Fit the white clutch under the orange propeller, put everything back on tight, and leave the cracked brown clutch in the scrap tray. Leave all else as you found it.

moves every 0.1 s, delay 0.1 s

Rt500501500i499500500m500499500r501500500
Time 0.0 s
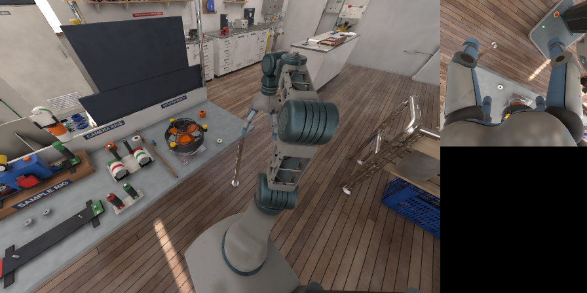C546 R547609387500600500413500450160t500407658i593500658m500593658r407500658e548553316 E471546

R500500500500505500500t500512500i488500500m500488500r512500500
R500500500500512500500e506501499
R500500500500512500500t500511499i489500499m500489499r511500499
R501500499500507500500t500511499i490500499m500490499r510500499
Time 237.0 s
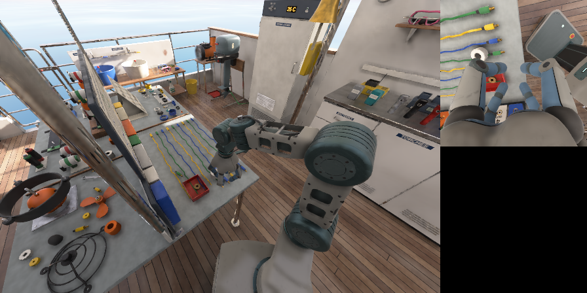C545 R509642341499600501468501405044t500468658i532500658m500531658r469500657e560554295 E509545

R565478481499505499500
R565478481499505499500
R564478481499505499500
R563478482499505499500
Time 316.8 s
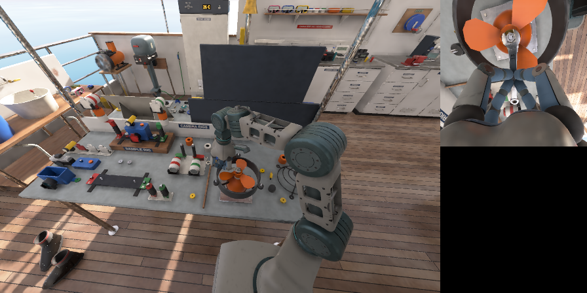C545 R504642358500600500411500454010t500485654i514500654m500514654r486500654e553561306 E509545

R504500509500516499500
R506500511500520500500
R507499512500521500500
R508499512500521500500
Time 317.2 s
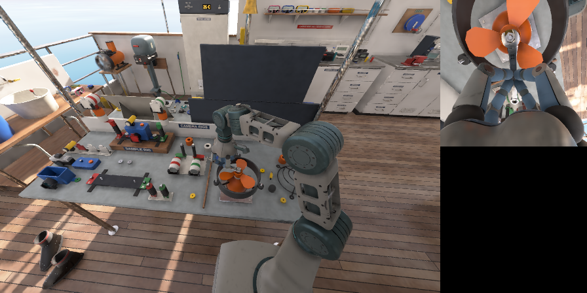C545 R506642362500600500403500476010t500485654i514500654m500514654r487500654e552562308 E509545

R509500511500521500500
R509499510500520500500
R509499509500518500500
R508499507500515500500
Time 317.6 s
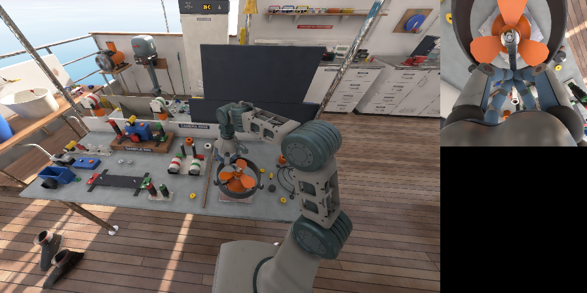C545 R508642366500600500400500501010t500485654i514500654m500514655r487500654e553562310 E509545

hold
R504499502500506499500
hold
hold
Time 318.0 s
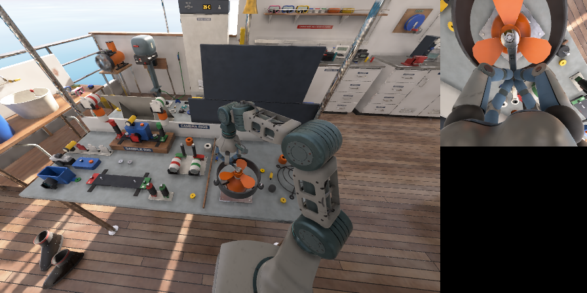C545 R509642367500600500400500509010t500485654i514500654m500514654r487500654e553562311 E509545

R503499502500504500500
R504499502500506500500
R505499503
R505500503500506499500
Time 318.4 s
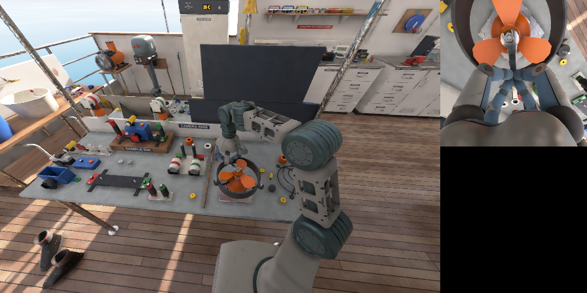C545 R510642367499600500401499511010t500485654i514500654m500515655r487500654e553562311 E509545

hold
hold
R501499500500499500500
R498499498501494500500
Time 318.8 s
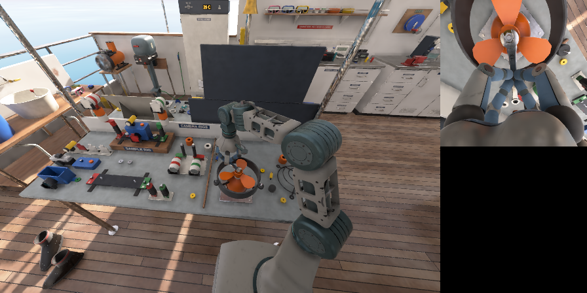C545 R510642367500600500401500511010t500485654i514500654m500515655r487500654e553562311 E509545

R497499498501495499500
R496499501500498499500
R494499504
R491499505
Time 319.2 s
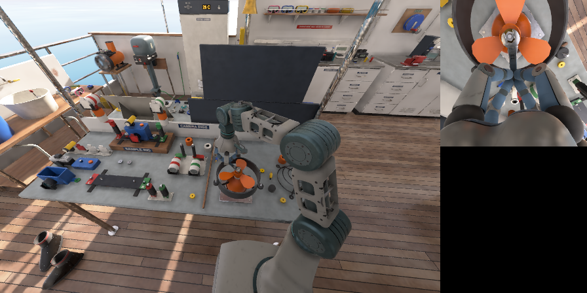C545 R508642367500600500400500504010t500485654i514500654m500514655r487500654e552562311 E509545

R489498505
R490495505
R494488503500501500500
R498482503500505500500
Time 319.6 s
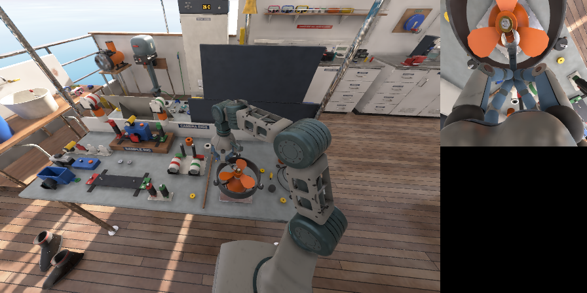C545 R504641369500600500400500505010t500485654i514500654m500514655r487500654e549563313 E509545

R501481509500518500500
R503484519500533500500e497505511
R505488536500544500500e492512523
R508491550500550500500e487517534
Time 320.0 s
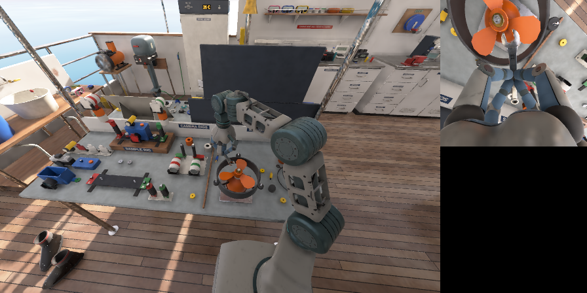C545 R504633374500600500407500538010t500485654i514500654m500514655r487500654e548564316 E509545

R507495554500548500500
R506498549501544500500
R505500537501538500500
R504504527501533500500
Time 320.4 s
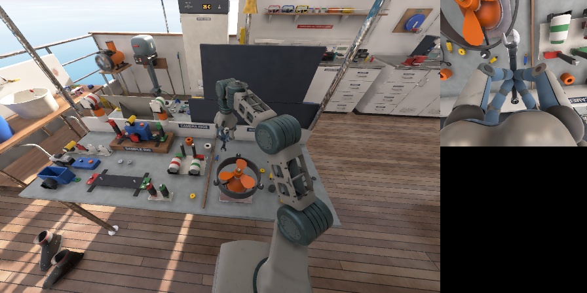C545 R507631395500600500452500588010t500485654i514500654m500514655r487500654e541571330 E509545

R502512517501528500500
R501518508501522500500e503511506
R501522502501513500500e507507502
R501525501e505502500
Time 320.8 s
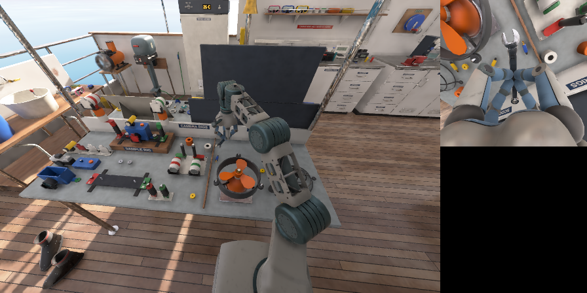C545 R508637402500600500488500599010t500485654i514500654m500514655r487500654e538578337 E509545

R499536500e504504500
R499546500
R501555499
R500560500
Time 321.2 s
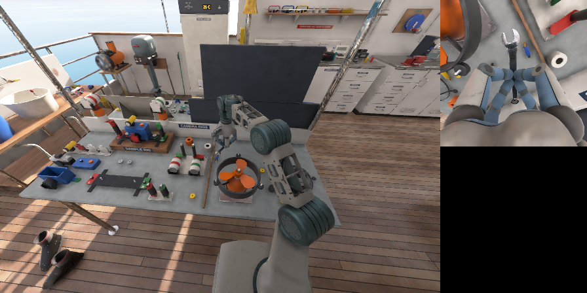C545 R508653402501600500489500599010t500485654i514500654m500514655r487500654e540580338 E509545

R500557500
R500548500
R501535500
R500524499
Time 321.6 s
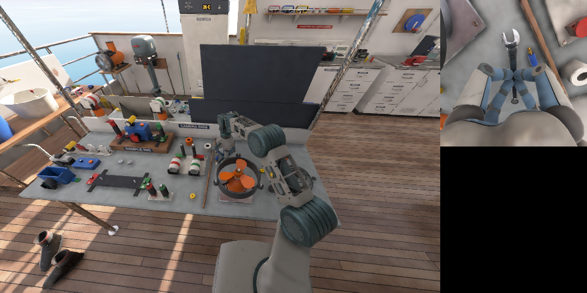C545 R508676402501600500489500599010t500485654i514500654m500514655r487500654e539587341 E509545

R500517500
R500512500
R500507500
hold
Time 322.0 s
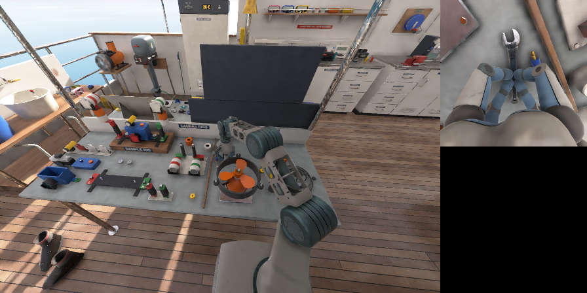C545 R508683402500600500489500599010t500485654i514500654m500514655r487500654e538590342 E509545

hold
hold
Ri480500487m500479486r519500487
R500500500499500501500t500507496i487500492m500486491r512500492
Rt500497500i501500499m500500499r498500499
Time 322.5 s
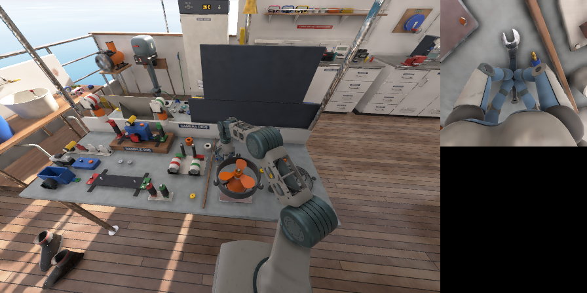C545 R508683402500600501489499599010t500485654i514500654m500514654r487500654e538590342 E509545

Rt500489503i512500503m500511503r488500503
R501499500t500488504i514500504m500513504r486500504
R501499500t500489503m500514504r487500504
Rt500495502i505500502m500506502r495500502
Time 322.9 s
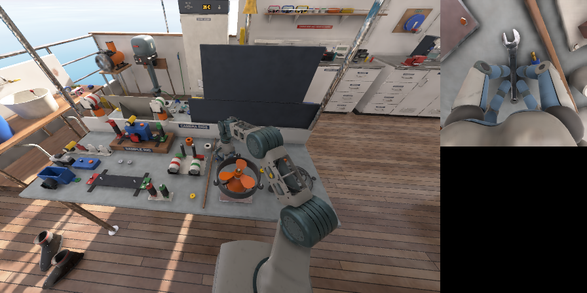C545 R508683402500600500489500599029t500476657i524500657m500524657r476500657e539590343 E509545

R500500500t500497501
R500497500
R500492500
R500485500t500501500m500499500e503496496
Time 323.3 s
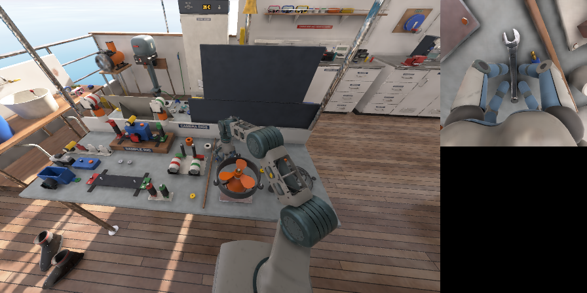C545 R508682402500600500489500599037t500472658i527500658m500528658r473500658e539590342 E509545

R500480500
R500485500t500502499
hold
hold
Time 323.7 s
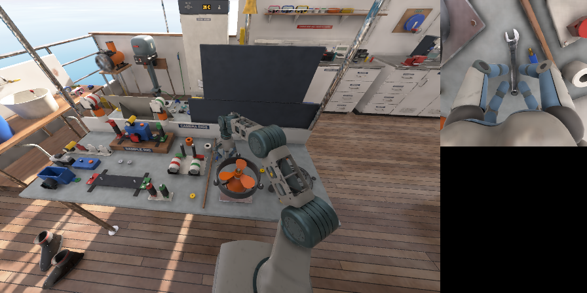C545 R508676402500600500489500599034t500473658i527500658m500527658r473500658e540588341 E509545

hold
R500488500t500494500i505500499m500506499r495500499
R500474500t500492500i507500499m500508499r492500499
R500456500m500507500r493500500
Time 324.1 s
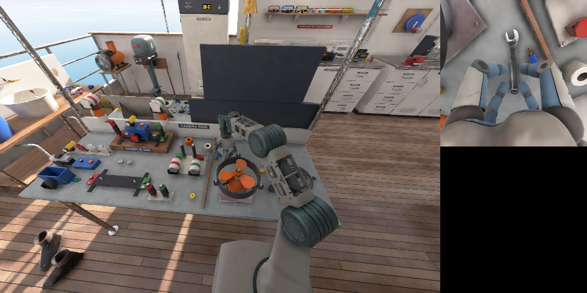C545 R508672402500600500489500599040t500471657i529500658m500529658r471500657e540587341 E509545

R501444499500500499500i504500500
R505438497500499499500
R512440492500498500500
R529451482499497500500e524478479
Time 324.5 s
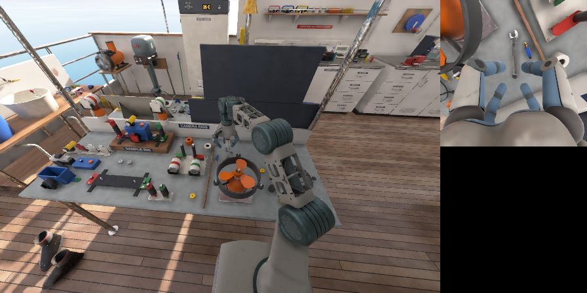C545 R509649401500600500488500599049t500466657i534500657m500534658r466500658e541579337 E509545

R544466472499497500500e536477470
R553482466499497500500
R557495463500496500500
R558505462499496499500
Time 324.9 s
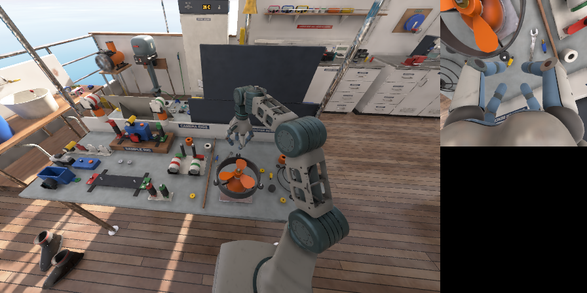C545 R528637390500600501483499599049t500466657i534500657m500534658r466500658e554569325 E509545

R558511462499497499500
R556517463499498500500
R555521464499497500500
R553527465499497500500
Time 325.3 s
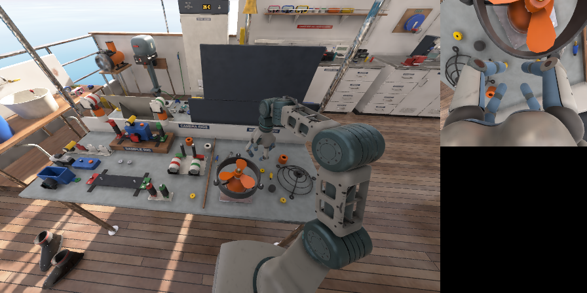C545 R552642374500600500479500598049t500466657i534500657m500534658r466500658e570561308 E509545

R549533468500497500500
R542539473500497500500
R533540479499497500500
R520534487e508507501
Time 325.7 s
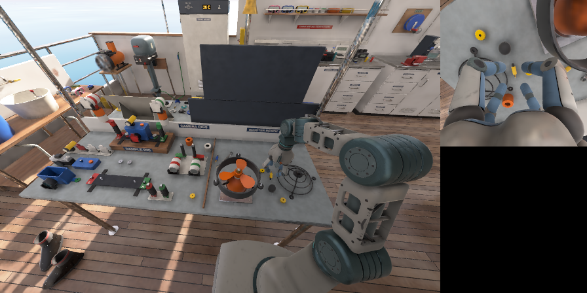C545 R572657361500600500474500597049t500466657i534500657m500534658r466500658e580559298 E509545

R509525494500498499500e503508504
R503513498
hold
R500500500
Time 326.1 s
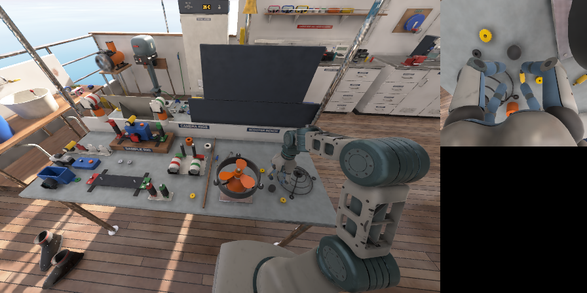C545 R576666359500600500472500596049t500466657i534500657m500534658r466500658e582562298 E509545

hold
R499498498
R495492492
R491487484
R489490480
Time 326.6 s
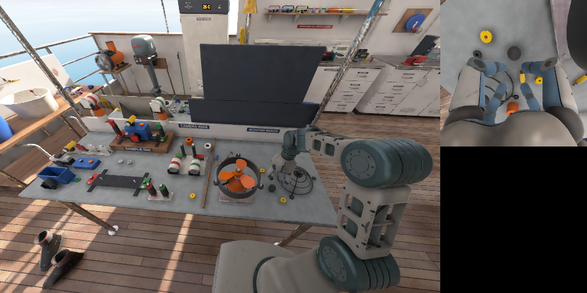C545 R575665357500600500472500596049t500466657i534500657m500534658r466500658e582561296 E509545

R490499481
R494517488
R497533496
R499539500
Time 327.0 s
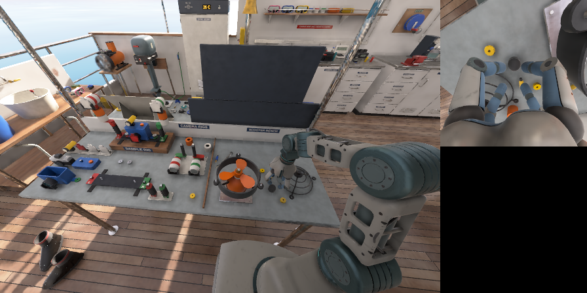C545 R571665350501600500472500596049t500466657i534500657m500534658r466500658e581559292 E509545

R500535500
R500526499
R500518500
R500510500
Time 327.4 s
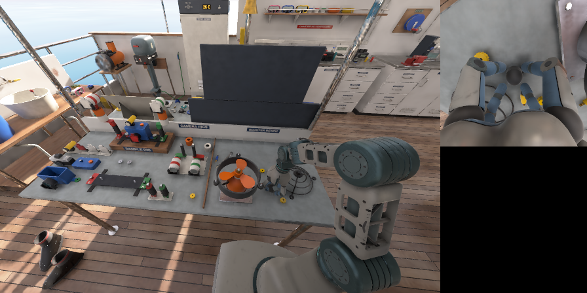C545 R571679350500600500472500596049t500466657i534500657m500534658r466500658e580563300 E509545

hold
hold
hold
Rt500505500i495500500m500494500r506500500
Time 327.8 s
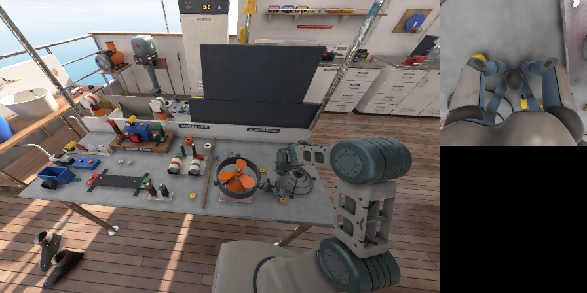C545 R571682350500600500472500596049t500466657i534500657m500534658r466500658e579564301 E509545

Rt500511500i489500500m500487500r512500500
Rt500511500i488500500m500487500r512500500
Rt500508500m500495500
Rt500507496i489500494m500487493r512500493
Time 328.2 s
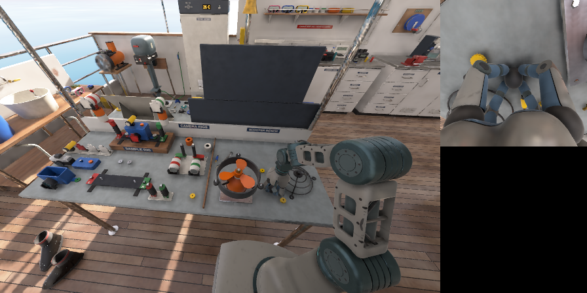C545 R571682350500600500472500596033t500474658i526500658m500526659r474500659e579564301 E509545

Rt500518489i472500483m500470481r529500482
Rt500528482i459500470m500457468r542500469
hold
Rm500458470
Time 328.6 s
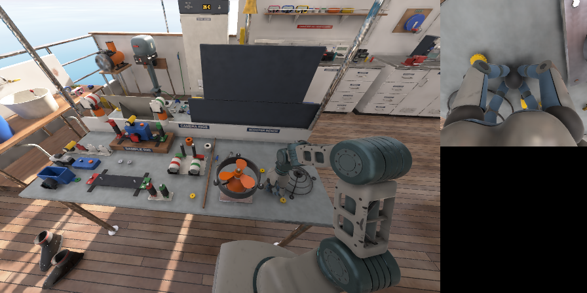C545 R571682350500600500472500596030t500476656i524500656m500525657r476500657e579564301 E509545

Rt500526484
hold
hold
R500489500
R500475500
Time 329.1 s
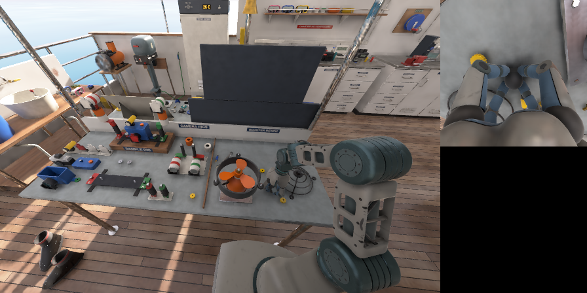C545 R571682350500600500472500596030t500476655i524500656m500525657r476500657e579564301 E509545

R500459500
R499447501
R491441501500496501500
R481442501499492501500
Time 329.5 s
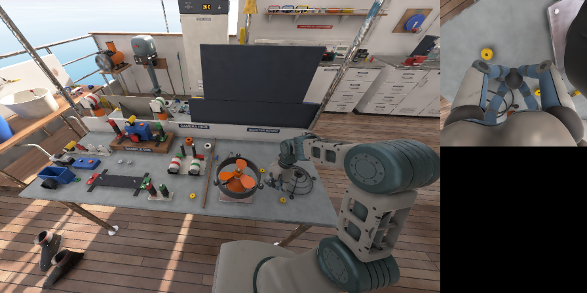C545 R571666350500600500472500596030t500476655i524500656m500525657r476500657e581558292 E509545

R466449502499489500500
R453458504499489500500
R443468505499489500500
R439477504500489500500
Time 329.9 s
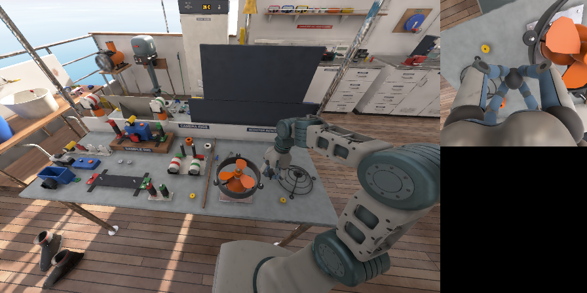C545 R558644351500600500459500591030t500476655i524500656m500525657r476500657e579555286 E509545

R440484504500489500500
R445487504500490500500
R457491503500491500500e482505516
R469495502500492500500e487506511
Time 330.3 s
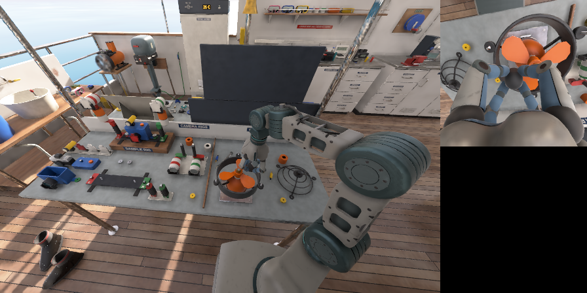C545 R533636352500600500446500584030t500476655i524500656m500525657r476500657e570555292 E509545

R481500500500493501500
R486503501500493501500
R493503501
R498501500t500525486
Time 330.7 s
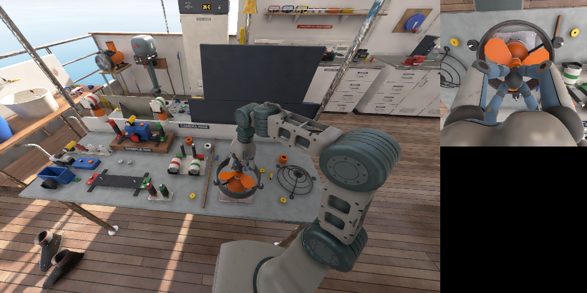C545 R523636353500600500437500577030t500476655i524500656m500525657r476500657e566557296 E509545

hold
hold
R501504500
R501507500
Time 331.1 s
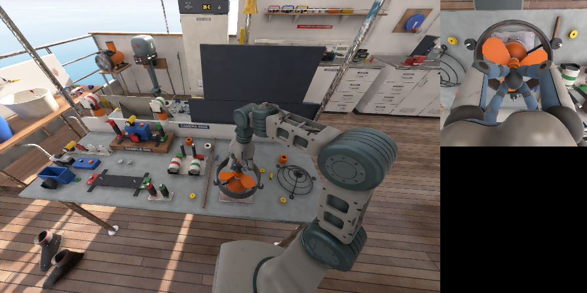C545 R523636353500600500436500577030t500476656i524500656m500524657r476500657e566557296 E509545

R500509500
R499509500
R500508500
R501507500
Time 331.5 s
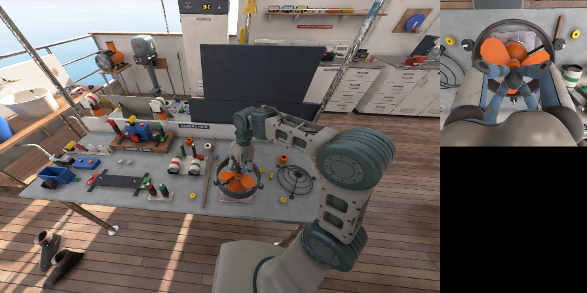C545 R523639353500600500436500577030t500476656i524500656m500524657r476500657e565557297 E509545

R500506500
R500505500
R500505500
R500505500
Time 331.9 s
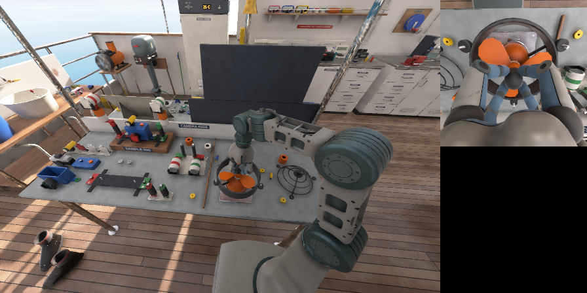C545 R523642353500600500436500577030t500476656i524500656m500524657r476500657e565558297 E509545

R500506500
R500509500
R500511500
R500512500t500526485
